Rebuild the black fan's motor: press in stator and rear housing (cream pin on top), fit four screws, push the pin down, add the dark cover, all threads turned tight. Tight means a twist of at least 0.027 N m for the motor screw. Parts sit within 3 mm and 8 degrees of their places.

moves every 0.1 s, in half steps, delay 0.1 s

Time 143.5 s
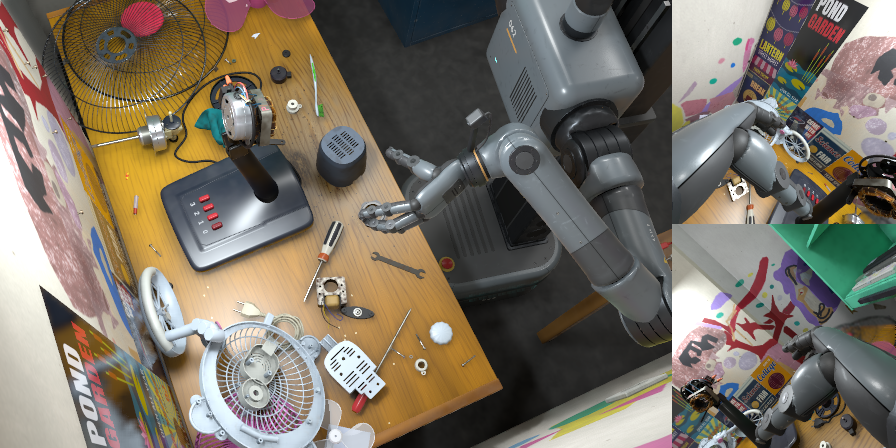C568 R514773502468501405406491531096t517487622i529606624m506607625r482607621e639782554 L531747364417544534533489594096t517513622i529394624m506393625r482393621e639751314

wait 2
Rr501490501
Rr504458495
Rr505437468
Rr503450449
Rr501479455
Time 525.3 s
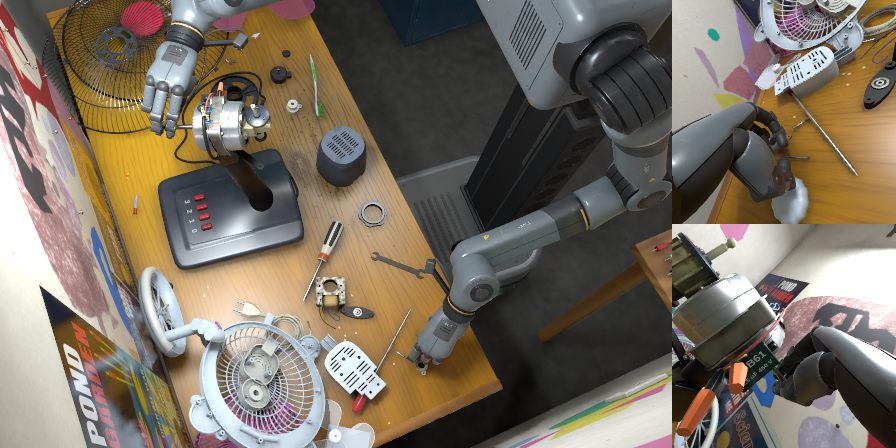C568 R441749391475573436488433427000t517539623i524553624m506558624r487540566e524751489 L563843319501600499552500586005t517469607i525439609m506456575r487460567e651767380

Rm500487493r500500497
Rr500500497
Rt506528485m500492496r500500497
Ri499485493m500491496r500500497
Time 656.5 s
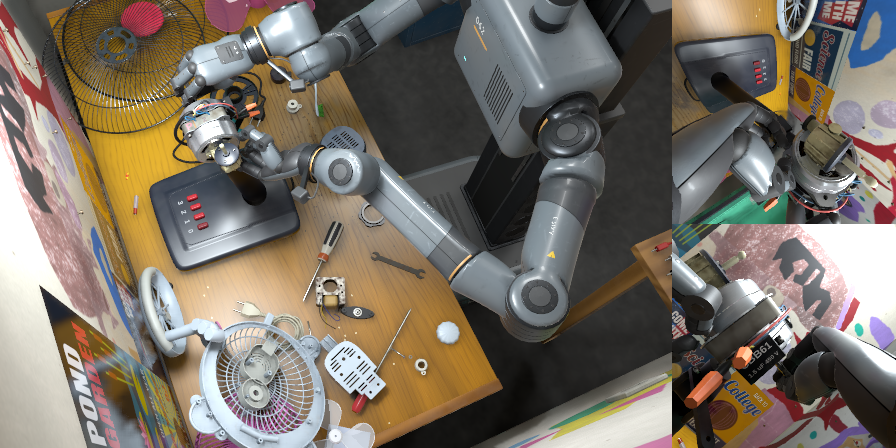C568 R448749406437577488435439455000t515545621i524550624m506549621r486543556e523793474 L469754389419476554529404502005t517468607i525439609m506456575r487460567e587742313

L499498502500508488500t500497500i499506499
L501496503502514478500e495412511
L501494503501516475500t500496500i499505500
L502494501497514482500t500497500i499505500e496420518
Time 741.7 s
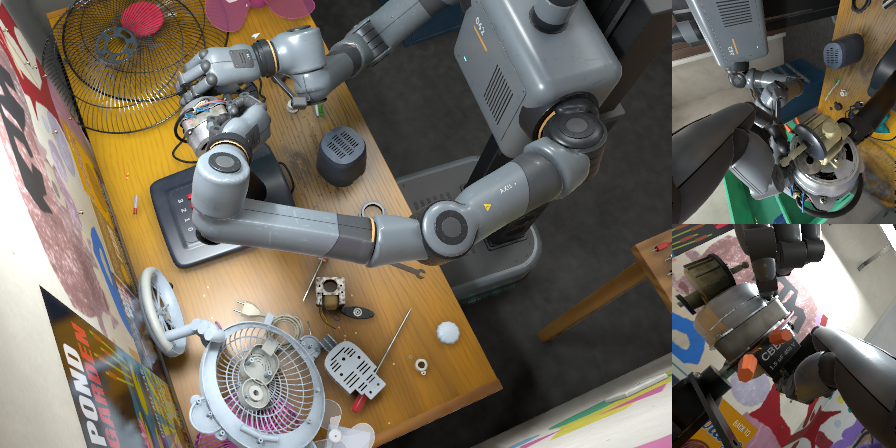C568 R447748406418554480454418465000t515543623i524548624m506548621r486543556e532803479 L467738390445545570417480448000t517465607i524448609m506456574r487460567e552737340

L503500502490500520500t501491496i499506494m500500497r500500497
L503502502483500536500t502485493i499511491
L505502503477500545500t502484492i499513490m500500497r500500497
L507504504475500545500t502488495i499511493m500500497r500500497
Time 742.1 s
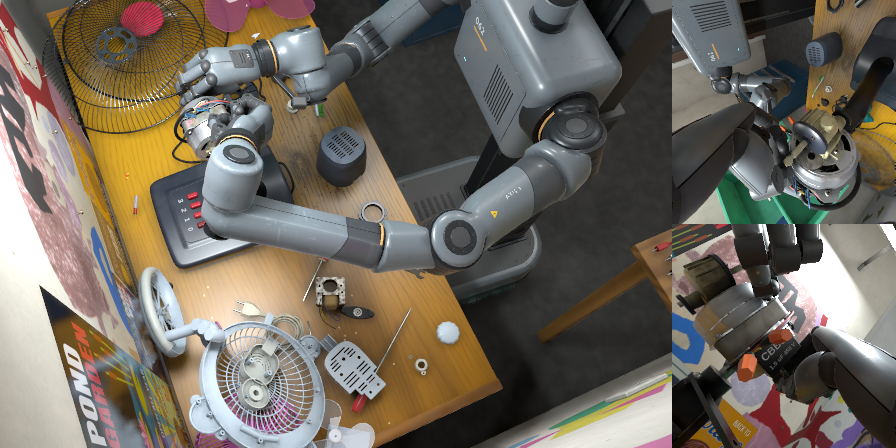C568 R447748406418554480454418465000t515543623i524548624m506548621r486543556e532803479 L466738390435539565424456451000t517464607i524447608m506456571r487460563e557737334

L505504503475502545500t502492497i500507496m500500497r500500497
L505504503478502543500m500500497r500500497
L503504502486500527500t501490495i499508495m500500497r500500497
L502502501495500509500t501491496i500506497m500500497
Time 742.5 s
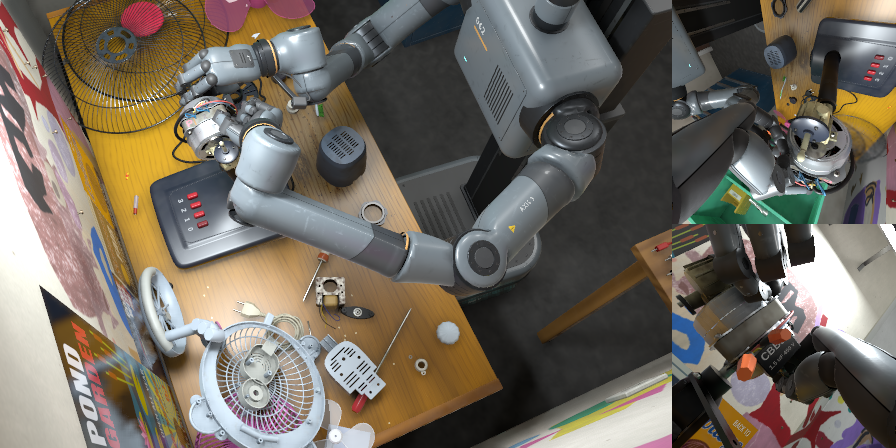C568 R447748406418554480454418465000t515543623i524548624m506548621r486543556e532803479 L467738390426528561441430460000t518465608i524448608m506456568r487460560e563737328

Lt501489495i500507496m500500497r500499498
Lt501487494i499509495m500500497
Lt501490495i500507496m500500499
L500502500500500500500t500497498i500503498m500500501
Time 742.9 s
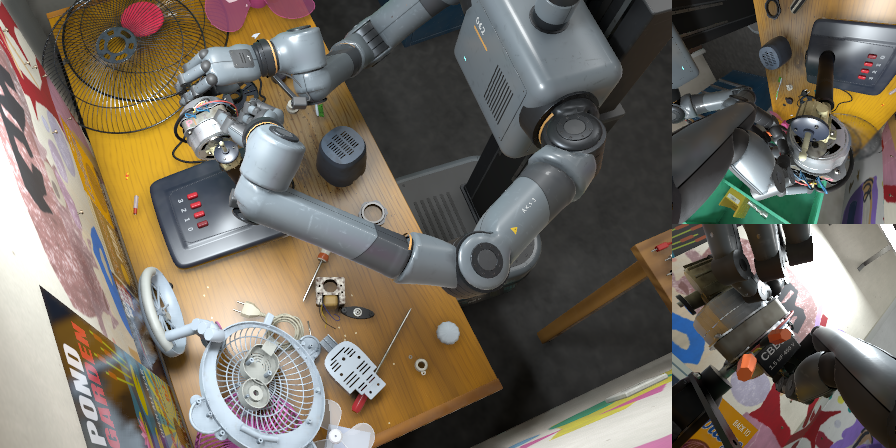C568 R447748406418554480454418465000t515543623i524548624m506548621r486543556e532803479 L467738390426528561441430460000t518465608i524448608m506456564r487459558e563737327

L500502500502500497500t500501500i500499500r500501501
L498498499511496474500t500502500i500498500
L499496497521492450500t500502500i500497500
L498492499524490437500t500503500i500497500
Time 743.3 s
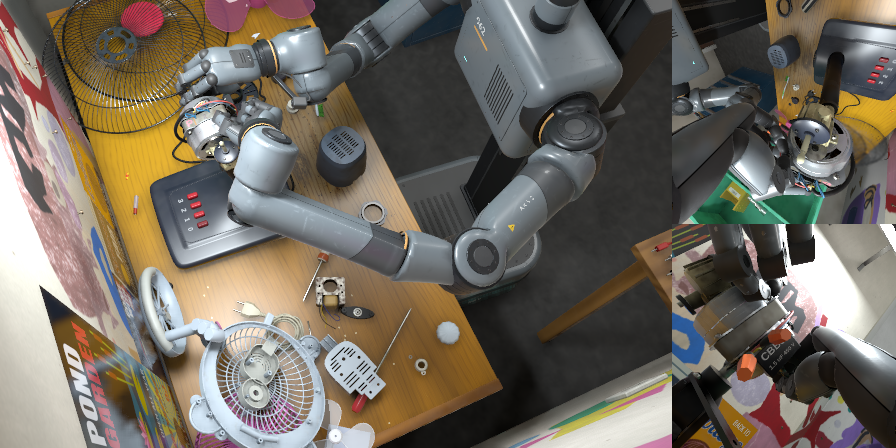C568 R447748406418554480454418465000t515543623i524548624m506548621r486543556e532803479 L467738390430537561431445453000t518467608i525446608m506456566r487460558e560736331

L498492499523490439500t500504500i501494501m500500503r500500502
L500492500514494462500t500501500i501494501m500500506r500500505
Lm500500506r500500506
Lm500500505r500500505
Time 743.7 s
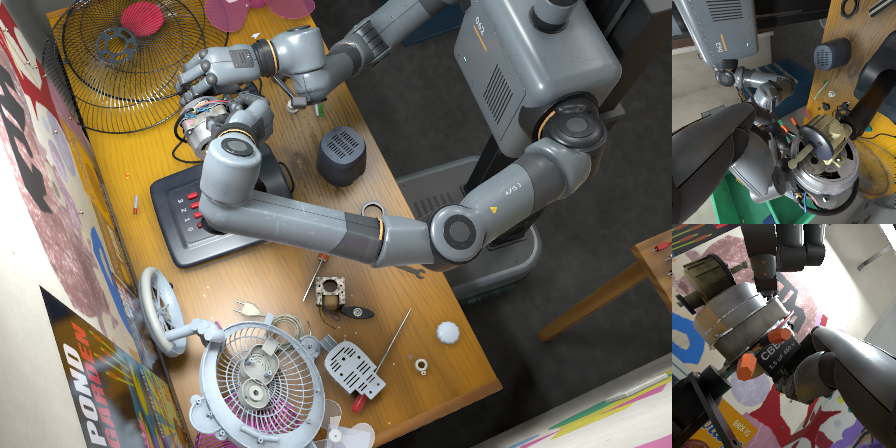C568 R447748406418554480454418465000t515543623i524548624m506548621r486543556e532803479 L467738390440550562421472446004t518469608i525440609m506456571r487460563e554735338

Lm500500504r500500503
L501500498502500501500t500496500i500503500r500500502
L498500499509504496500t500494500i500505500
L497500501516508493500i500505500
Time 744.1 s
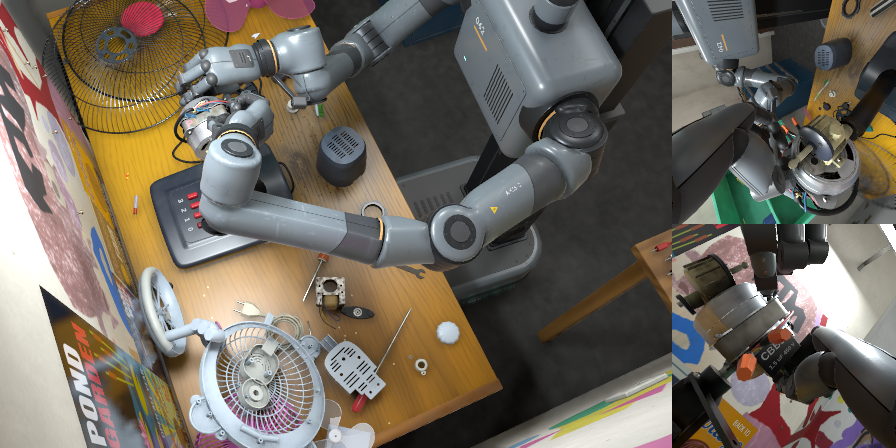C568 R447748406418554480454418465000t515543623i524548624m506548621r486543556e532803479 L467738390441549564420475446000t518465608i525442609m506457575r487460566e553735338

L497502501512508496500t500497500i500505500
L501502503507506500500t500502500i500505500
Lt500501500i500501500
L501500503500500504500t501496497i500503497m500500499r500500499
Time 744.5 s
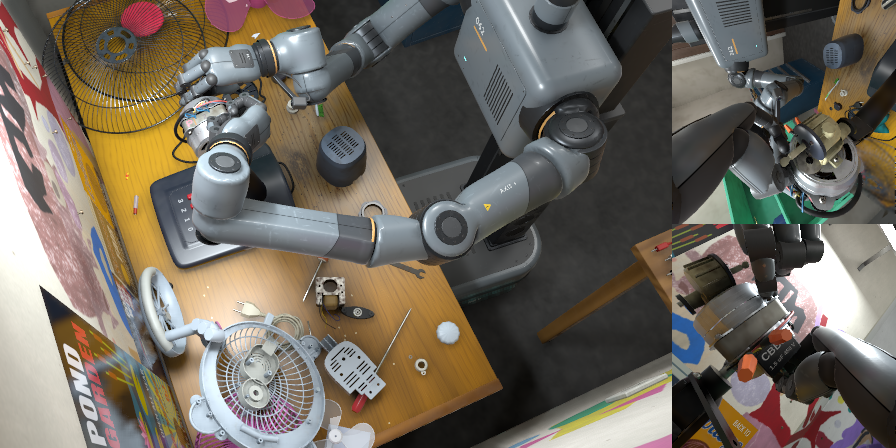C568 R447748406418554480454418465000t515543623i524548624m506548621r486543556e532803479 L467738390445545570417480448000t518465608i524447609m506457575r487460567e552737340

L502500504490500520500t501489495i499508494m500500497r500500497
L505502503481500535500t502484492i499513490
L507502504477500545500m500500497r500500497
L505504503476502547500t503484492i499515490m500500497r500500497
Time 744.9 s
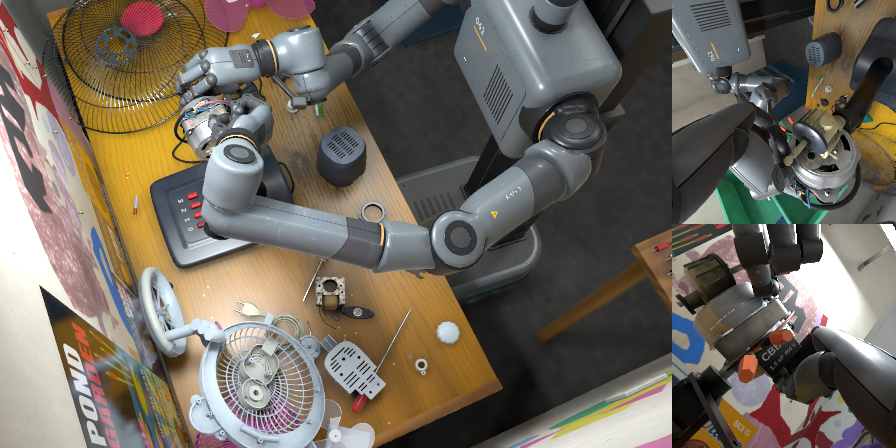C568 R447748406418554480454418465000t515543623i524548624m506548621r486543556e532803479 L467738390435539565425456451000t517464607i525447608m506456572r487460563e557737334

L505504503475502545500m500500497r500500497
L503506502478500540500m500500497r500500497
L503504502486500527500t502483491m500500497r500500497
hold
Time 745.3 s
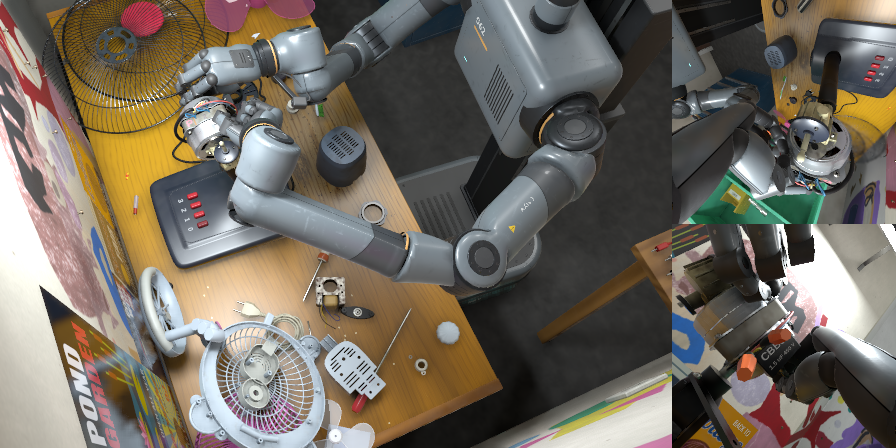C568 R447748406418554480454418465000t515543623i524548624m506548621r486543556e532803479 L467738390425528560441430460000t517463607i524452606m506456568r487460559e563737328

Lt503483491i499511493m500500497r500499498
Lm500500497
Lr500499499
Lt503486493i499508494m500499500r500499500
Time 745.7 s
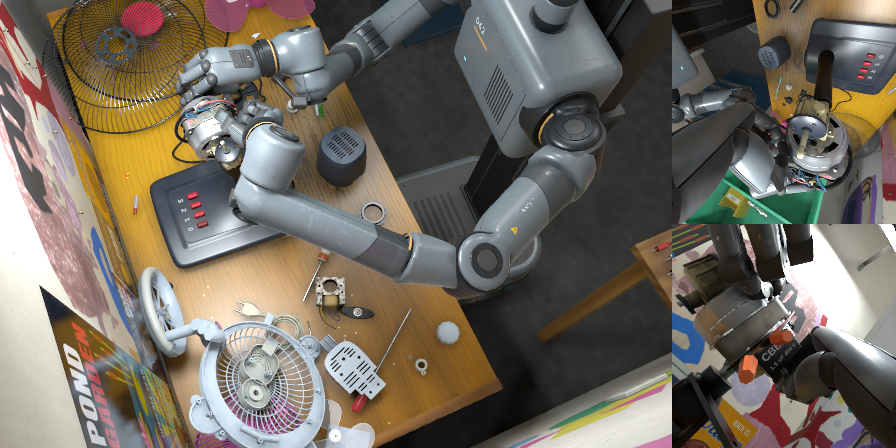C568 R447748406418554480454418465000t515543623i524548624m506548621r486543556e532803479 L467738390425528561442429460000t516462607i524452607m506456564r487459557e563737327

Lt502495497i500499498m500500505r500501504
L500504500508498484500t502504500i501490501m500502508r500500507
L499498497519492458500t502508501i501488502m500501508r500500507
L496494495525490440500t502509502m500499506r500501505
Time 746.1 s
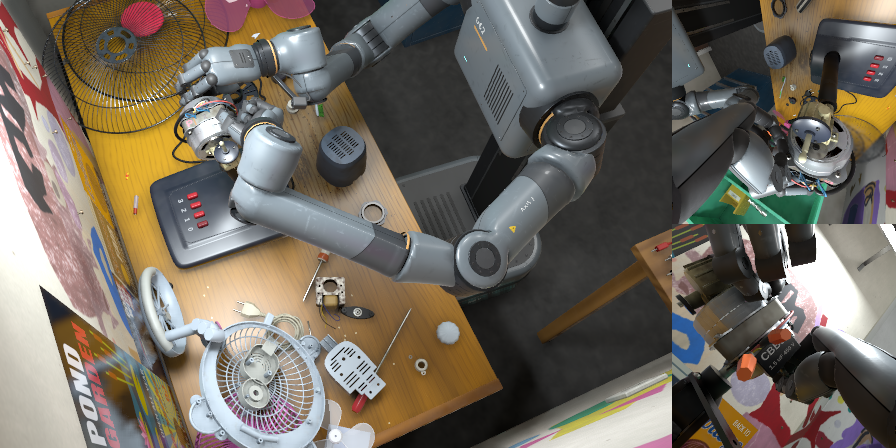C568 R447748406418554480454418465000t515543623i524548624m506548621r486543556e532803479 L467738390428534561433441455000t516463606i525444608m506458572r487459564e561737330

L494492494525490436500t502508502r500501503
L497492498518494450500t501504501
Lt500500501i500499500
L504496500500498496500t499499500
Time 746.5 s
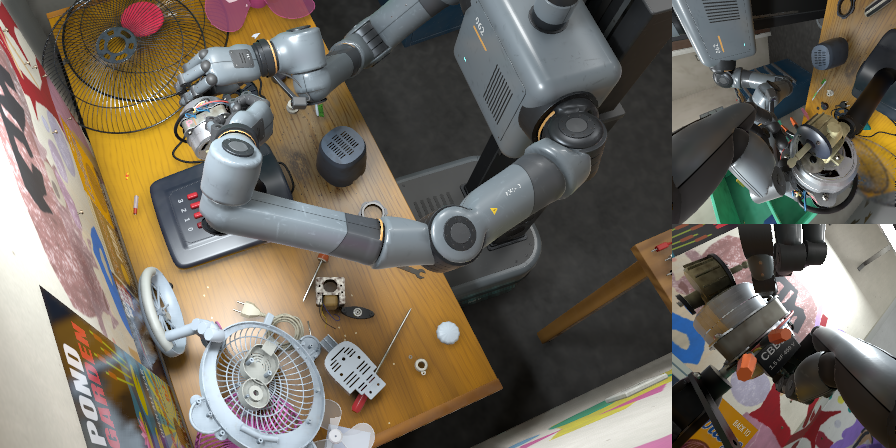C568 R447748406418554480454418465000t515543623i524548624m506548621r486543556e532803479 L467738390440550563421472446006t518470608i525439609m506456575r487460567e554735338

L503498499500498500500
Lt500499500i500501500
L500500500507504497500t500495500i499505500
L500500500515508495500
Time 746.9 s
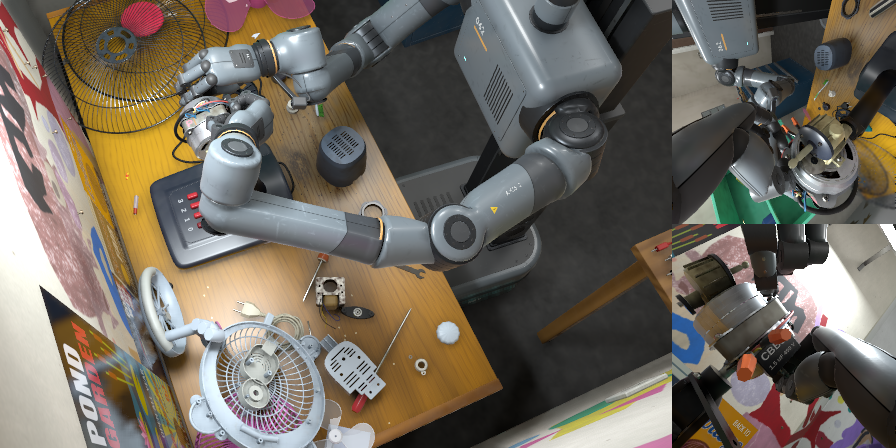C568 R447748406418554480454418465000t515543623i524548624m506548621r486543556e532803479 L467738390441549564420474446003t517468608i525441609m506456575r487460567e553735338

L497502501515508495500t500496500i500505500
L499502502508506498500t500502500i499505500
Li499505500
L501498503502500501500t500500499i500501499
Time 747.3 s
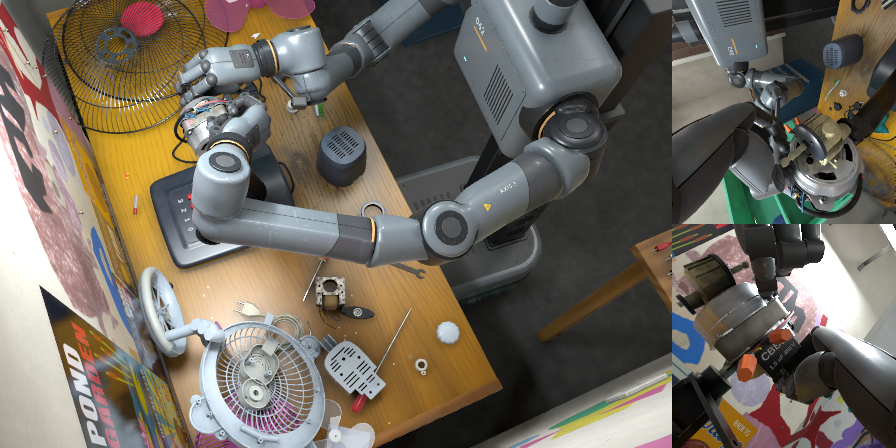C568 R447748406418554480454418465000t515543623i524548624m506548621r486543556e532803479 L467738390445546570417480448000t517466607i524447609m506456575r487460567e552737340

L502500501494500513500t501492497i500506496m500500498r500500498
L503500502484500530500t501486494i499510492m500500497r500500497
L506502501480500541500t502485493i499513491m500500497r500500497
L507504504477502545500t501489496i499510494m500500497r500500497
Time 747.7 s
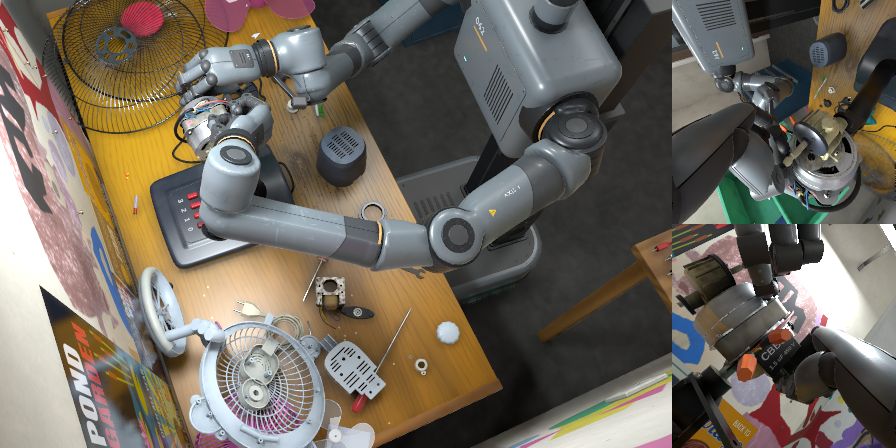C568 R447748406418554480454418465000t515543623i524548624m506548621r486543556e532803479 L466738390436540566423460450000t517464607i524447609m506456572r487460564e556737335

L505504503476502547500t501493497i499507496m500500497r500500497
L505506503476500547500t502491496i500508495m500500497r500500497e539496463
L503504502482500534500t502492496i500506496m500500497r500500497
Lt501490495i499507495m500500497r500500497
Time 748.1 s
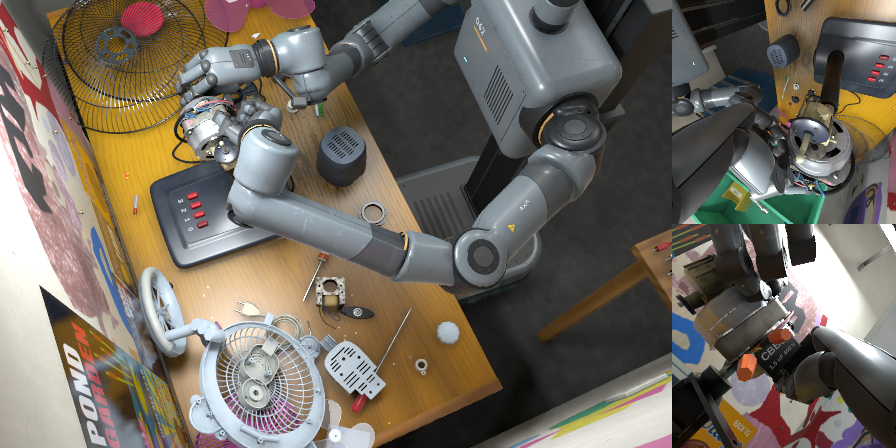C568 R447748406418554480454418465000t515543623i524548624m506548621r486543556e532803479 L467738390426528561440431459000t518465608i524448608m506456568r487460560e563736327

Lt501488494i499508494m500500497
L500502500500500500500t501486493i499510494m500500497r500499498
Lt502485492i499511493m500500497
Lt502484491i499512492m500499498r500499499
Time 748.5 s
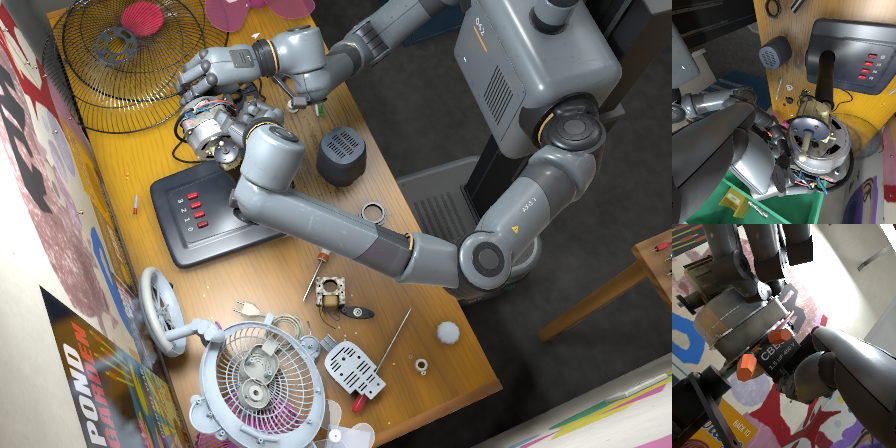C568 R447748406418554480454418465000t515543623i524548624m506548621r486543556e532803479 L467738390426528561441430460000t518465608i524448608m506456564r487459557e564736327

Lt501492496i500506496m500499500
Lt500500499i500499500m500500502r500501501
L500500500507498485500t500501500
L498496499516494458500t500502500i500498500
L498492496523490439500t500503500i500497500
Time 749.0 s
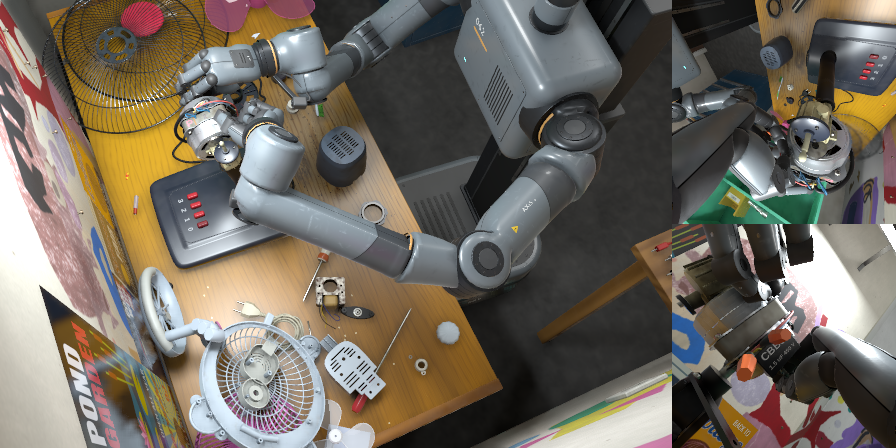C568 R447748406418554480454418465000t515543623i524548624m506548621r486543556e532803479 L467738390427532561436436457000t518466608i524448608m506455566r487460558e561736330

L497492498525490436500t500504500i501494500m500501501r500500501
L500494500519492453500t500502500i501493501m500501505r500500505
L502496501508496479500m500500506r500501506
Lt500499500m500500506r500500506
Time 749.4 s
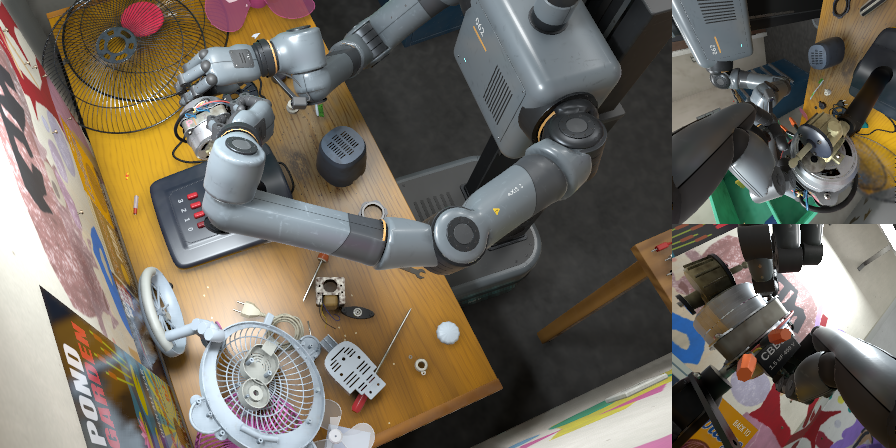C568 R447748406418554480454418465000t515543623i524548624m506548621r486543556e532803479 L467738390439549562421472446004t518469608i525441609m506457569r487460561e554734337

L503498499500500500500m500500504
Lm500500503
Lt500499500i500501500r500500501
L500500500505504499500t500495500i500505500r500500501
